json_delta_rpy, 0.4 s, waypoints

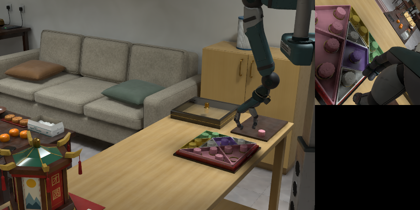R 168 299 103, 1 -16 -99, 28 95 -16, 39, tips 15 20 124, 21 73 125, 4 74 125. Base. Camera -1663 601 834, 94 5 -33, 6 -100 1

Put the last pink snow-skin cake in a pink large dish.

{"arm": {"position": {"x": 91.2, "y": -63.2, "z": -3.4}, "rotation": {"roll": 6.6, "pitch": -2.1, "yaw": -21.6}, "thumb": {"thumb_x": 0.1, "thumb_y": -0.3, "thumb_z": 0.0}, "index": {"index_x": 0.0, "index_y": 0.1, "index_z": 0.0}, "middle": {"middle_x": 0.0, "middle_y": 0.4, "middle_z": 0.1}}}
